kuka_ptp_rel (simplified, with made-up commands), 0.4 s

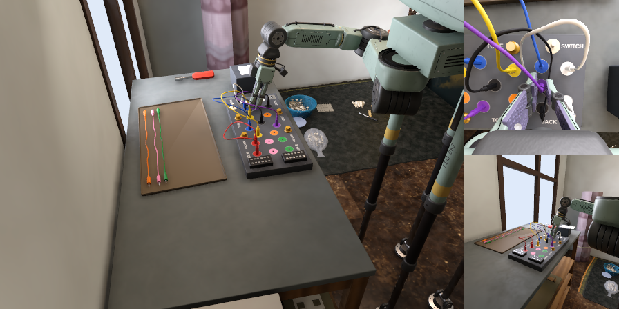R joints 111 89 -78 119 94 -86 8, 548 -328 54, 27 2 -96, 0 -100 -2, 15. Torso joints 579. Base. Camera 782 781 728, -10 -77 -63, -98 17 -5

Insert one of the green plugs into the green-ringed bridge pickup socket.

PTP_REL {A1 -1.95, A2 6.83, A3 9.45, A4 -4.95, A5 9.59, A6 -5.91, A7 -0.11}
SET_torso({t1 -0.9})
